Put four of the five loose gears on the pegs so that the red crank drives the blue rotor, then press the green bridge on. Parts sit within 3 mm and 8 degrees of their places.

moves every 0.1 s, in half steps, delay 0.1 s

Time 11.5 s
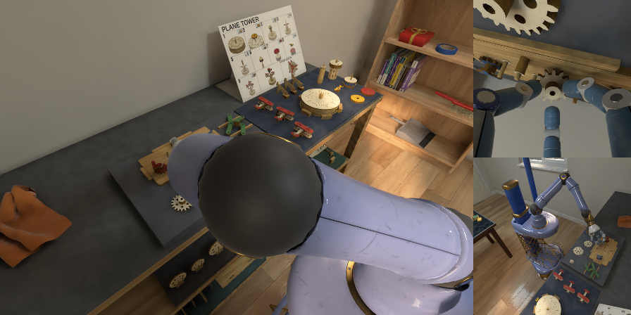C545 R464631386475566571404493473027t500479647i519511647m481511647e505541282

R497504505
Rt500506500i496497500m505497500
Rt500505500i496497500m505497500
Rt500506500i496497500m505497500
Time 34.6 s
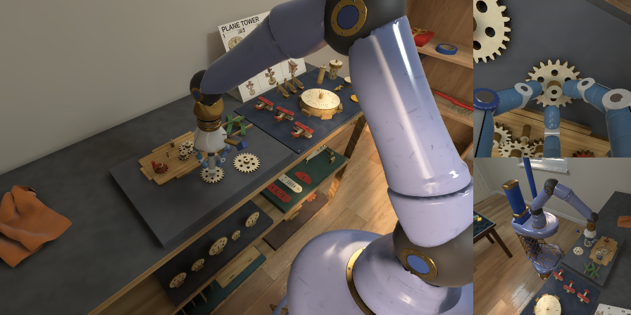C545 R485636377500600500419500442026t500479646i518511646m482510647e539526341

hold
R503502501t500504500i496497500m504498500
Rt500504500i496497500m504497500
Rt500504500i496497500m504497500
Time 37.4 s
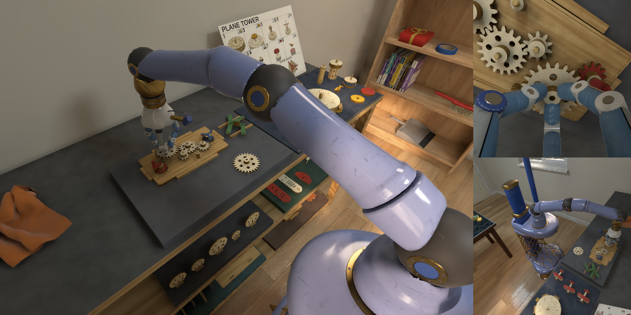C545 R449631393501600499425500434012t500486646i513507646m488507646e515558348

R500522500
R500518500
R500514500i486489491m514492492
R500512500
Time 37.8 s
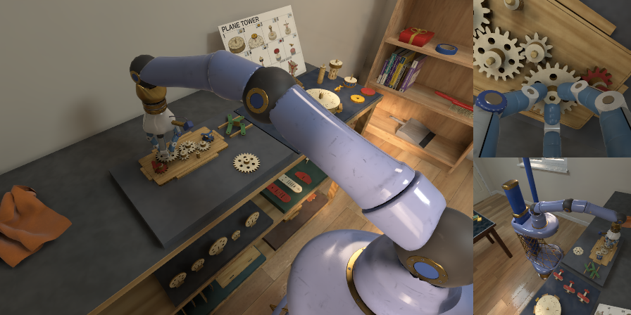C545 R449635393501600499425500434012t500486646i513507646m489507646e515559348

R500508500
hold
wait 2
R500500500t500506497i492495496m507496497
Rt500501500i499500500m501500500
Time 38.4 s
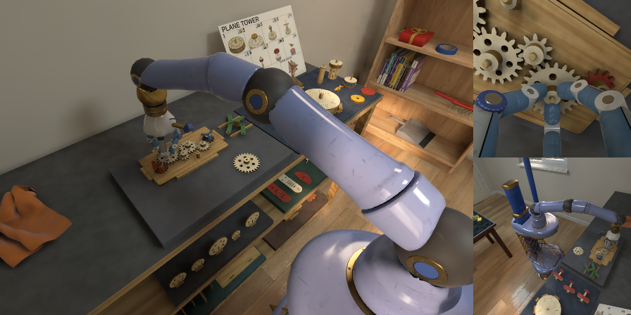C545 R449636393501600499425500434012t500486646i513507646m489507646e515560348

Rt500499500i501500500m499500500
Rt500498500i501501500m499501500
R500496500t500498499i502501499m498501499
R500492500t500498499i502501499m498501499
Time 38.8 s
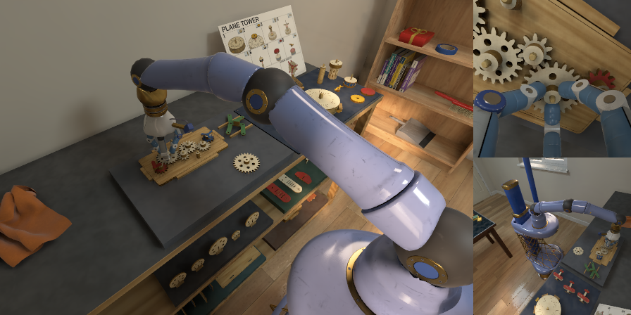C545 R449636393501600499425500434017t500483647i515508647m487508647e515560348

Rt500496500i504502500m496503500
Rm496502501
hold
Ri501501500m498501500
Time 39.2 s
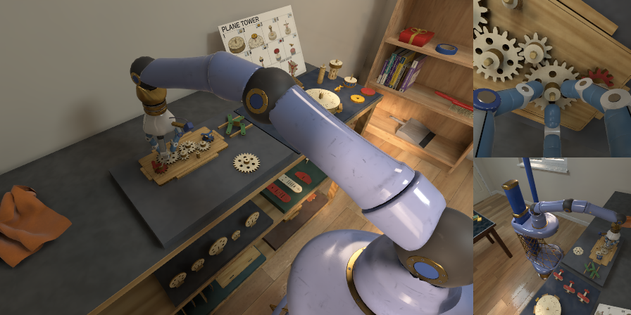C545 R449635393501600499425500434023t500480646i518509646m484510646e515559348

R503496501
R505482503
R511466509
R532460527500498500500
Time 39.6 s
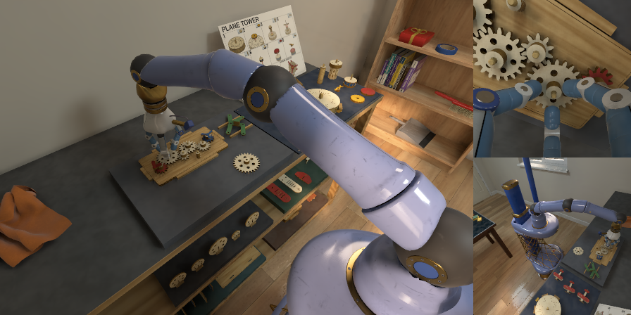C545 R450633393501600499425500434026t500479646i519510646m482510646e515559348

R555462547500494500500
R575474562500494500500
R583488567500494500500
R586498571500492500500
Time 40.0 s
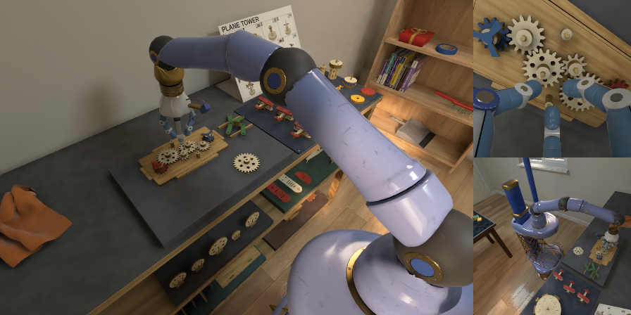C545 R462626403501600499427500432026t500479646i519510646m482511646e522553352

R588498570502492499500
R588498570502494499500
R587498572500494500500
R588502574500492500500
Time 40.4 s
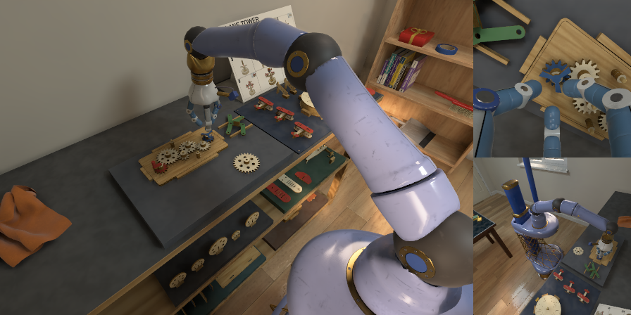C545 R482626419500600500431500428026t500479646i519510646m482511646e536549359

R586504571502492499500
R578504563502494499500
R566508554500496500500
R543514536
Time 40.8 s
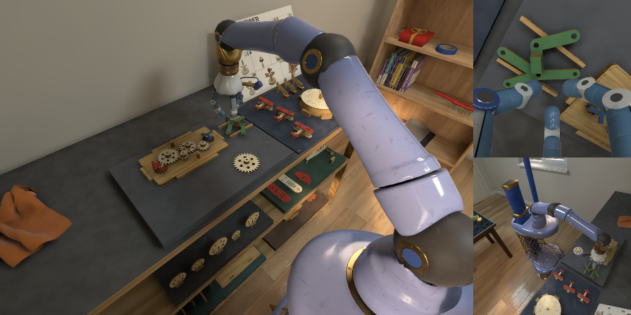C545 R497627431500600500434500425026t500479646i519510646m482511646e542551364

R523516518
R506510504502498499500
R503504501
hold
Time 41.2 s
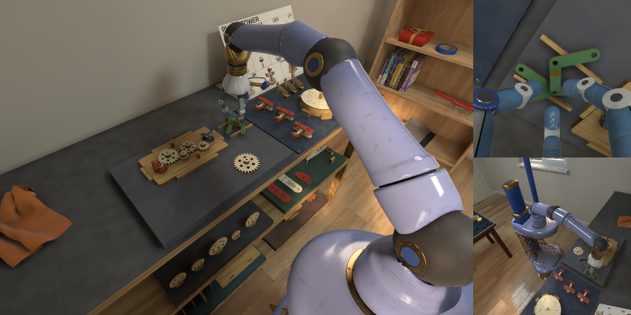C545 R502629434500600500435500424026t500479646i519510646m482511646e544554366

hold
R497514499
R497526497
R497530497
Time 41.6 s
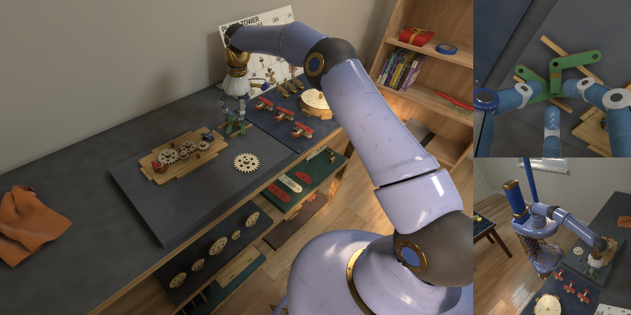C545 R501632434500600500435500424026t500479646i519510646m482511646e544555367

R499526498t500502500i498499500m502499500
R500518500t500504500i496498500m504498500
R500508500t500504500
Rt500504500i496498500m504498500
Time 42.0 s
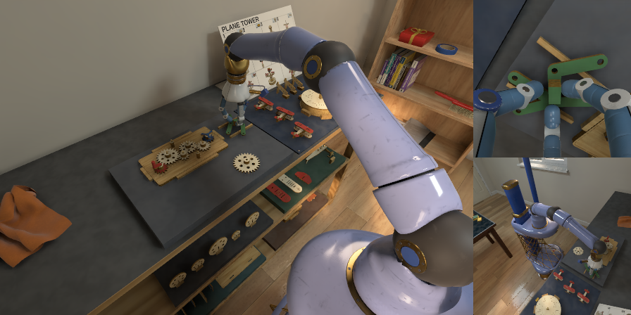C545 R501636434500600500435500424021t500482646i517509646m484509646e544556367

Rt500504500i496498500m504498500
R500500500t500504500i496498500m504498500
Rt500505500i496498500m504498500
Rt500501500i499499500m500499500
Rt500503498i495497497m504497497
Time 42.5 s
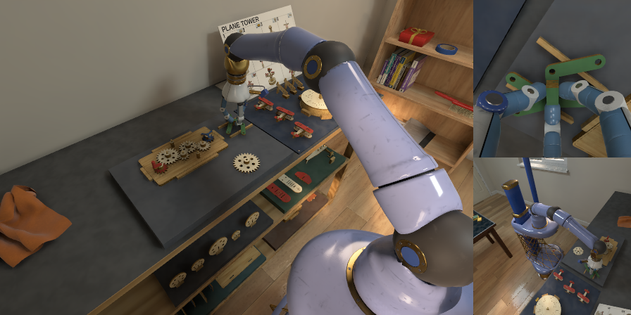C545 R501636434500600500435500424013t500486647i513508647m488507647e544556367

Rt500506496i491494494m508495495
Rt500509495i489493493m511494494
Rm509495495
Ri492492495m505498497
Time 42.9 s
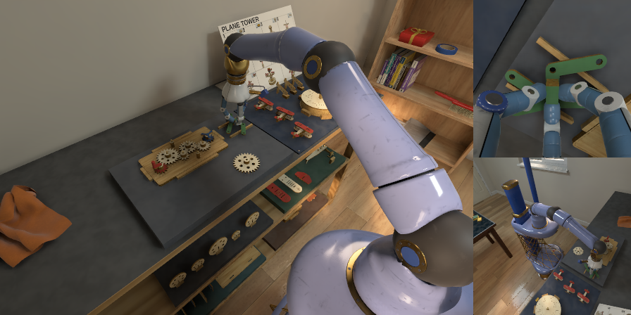C545 R501636434500600500435500424009t500486646i511508646m491505644e544556367

R500496500i493490495m502499499
R499482498500502500500t500508496
R496466495500506500500
R485454486498516501500
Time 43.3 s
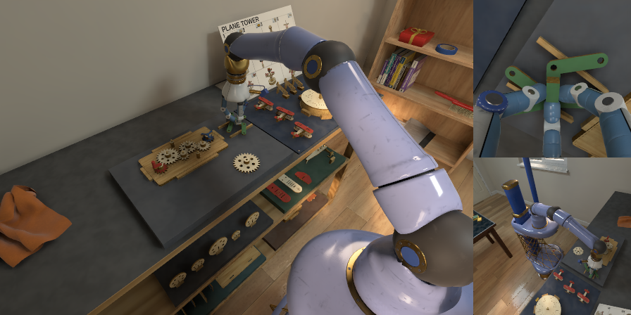C545 R501635434500600500435500424007t500487646i510508645m493504644e544555367

R476452478498528501500t500506497i497491497m499502501
R470464472498536501500i497490497
R469478470498538501500t500507497i496489496m500501501
R467490469496538499500t500508496i494490495m505497497
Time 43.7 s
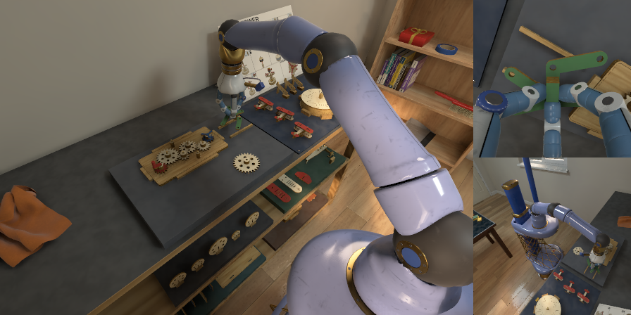C545 R496626429500600500420500439008t500486646i511508646m492505644e541550363

R467494469496538499500t500509496i492490494m506496496
R467498469496538499500
R469498470497538499500i493489495m503498499
R467500471497538499500m502498499
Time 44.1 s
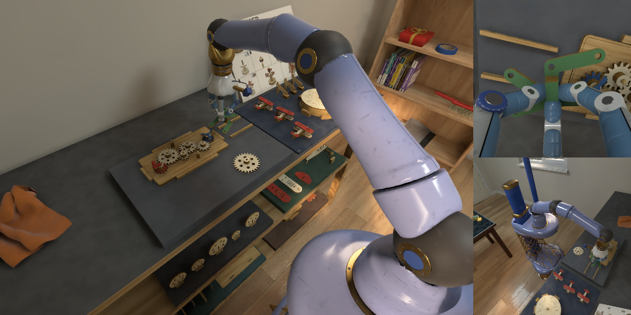C545 R490625424500600498408499460007t500486646i511507646m494504643e538549361

R469500470498538501500
R469500470498536501500
R469498470497536499500
R467498469496538499500
